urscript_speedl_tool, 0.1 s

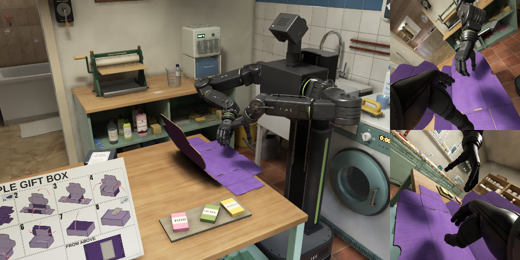R 128 698 1391, -11 91 -41, -24 -42 -87, 26, tips 13 19 105, 17 58 105, 3 59 105, -10 59 102, -23 61 92. L 170 616 1279, 1 100 0, 76 -1 -65, 81, tips 13 11 103, 18 -89 104, 4 -90 105, -11 -90 102, -24 -88 86. Base. Camera 765, -1 41 91, 100 3 0

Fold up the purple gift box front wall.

speedl(in_tool([0.014, -0.007, -0.012, 0.00, 0.00, 0.00]), a=5) # right
rq_move(171) # right
set_thumb([0.000, 0.000, 0.000]) # right
set_index([0.000, 0.000, 0.000]) # right
set_middle([0.000, 0.000, 0.000]) # right
set_ring([0.000, 0.000, 0.000]) # right
set_little([0.000, 0.000, 0.000]) # right
speedl(in_tool([0.018, 0.008, -0.008, 0.00, 0.00, 0.00]), a=5) # left
rq_move(0) # left
set_thumb([0.000, 0.000, 0.000]) # left
set_index([0.000, 0.000, 0.000]) # left
set_middle([0.000, 0.000, 0.000]) # left
set_ring([0.000, 0.000, 0.000]) # left
set_little([0.000, 0.000, 0.000]) # left
set_base([-0.216, 0.024, 0.00])
